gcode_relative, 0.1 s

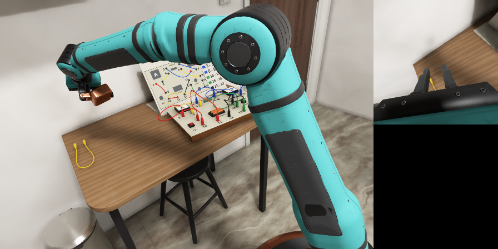R 722 635 981, 67 20 -72, 11 -98 -17, 30. Base. Camera -186 347 1298, 85 -7 -52, -17 -97 -15

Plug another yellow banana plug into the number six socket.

G91 G1 X-1.4 Y15.4 Z-23.2 A-1.5 B-0.5 C2.1 S30.1
